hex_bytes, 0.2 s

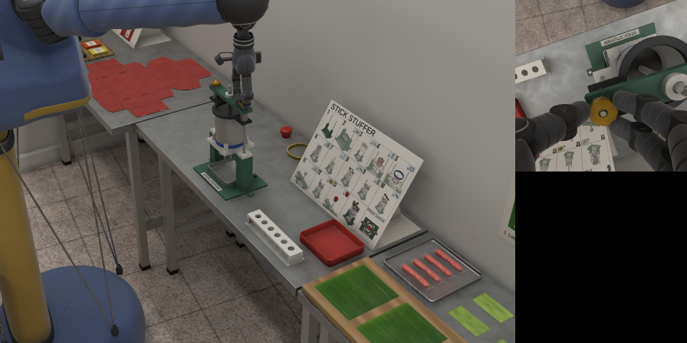R -30 1003 1883, 1 100 1, -19 -1 98, 21, tips 0 -22 176, 15 21 177, -15 20 178. Base. Camera 1330, 1 56 83, 100 -1 0

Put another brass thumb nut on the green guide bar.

80980780280D7F4C81F58800800800800800800800800800800800800
